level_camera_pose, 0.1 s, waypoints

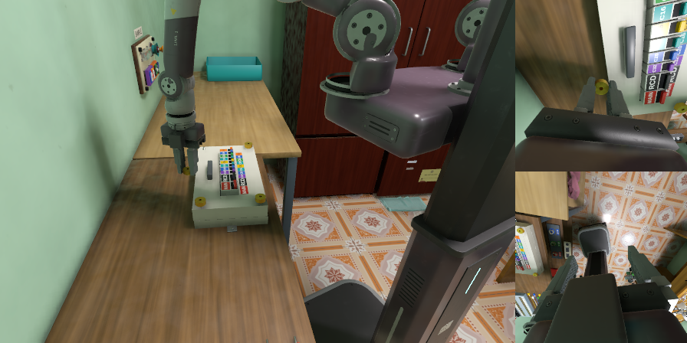R 337 132 1030, 0 100 0, 89 0 46, 94. L -175 404 678, 1 100 -1, 97 -1 -23, 24. Base. Camera 502, 1 52 86, 100 -2 0
R584533508500600500589500546094 L456601420501600499597499477024 B500500500

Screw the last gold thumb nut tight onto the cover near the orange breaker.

R585533507500600500589500546094 L457599438501600499600499507000
